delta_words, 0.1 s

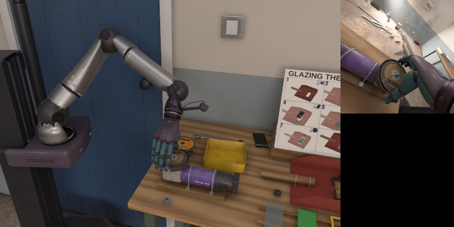R -9 642 878, -4 99 -13, -31 -13 -94, 96, tips 15 -18 120, 21 107 124, 4 108 125, -12 107 121, -28 104 102. Base. Camera 735, -1 47 88, 100 2 0

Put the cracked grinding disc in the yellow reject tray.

R right 0 close 3t500508503i500489502m500488500r500488500l500493504 B500500500
